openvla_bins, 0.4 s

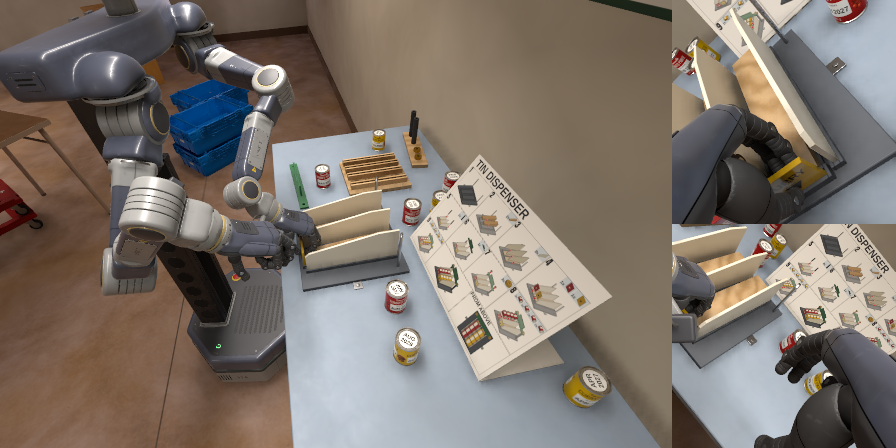R -134 79 613, 5 72 69, 86 -38 34, 59, tips 15 10 124, 24 83 125, 7 83 125, -10 40 66, -21 39 59. L -88 71 892, 6 71 70, -99 14 -6, 18, tips 15 -31 124, 23 -63 125, 6 -64 126, -10 -40 63, -22 -40 57. Base. Camera 720, -5 -72 -69

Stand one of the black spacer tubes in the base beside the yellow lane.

128 128 128 128 128 128 156 128 128 128 128 128 128 128 128 128 128 128 128 128 128 128 126 100 100 128 128 128 47 128 128 128 128 128 128 128 128 128 128 128 130 128 128 128 128 128 128
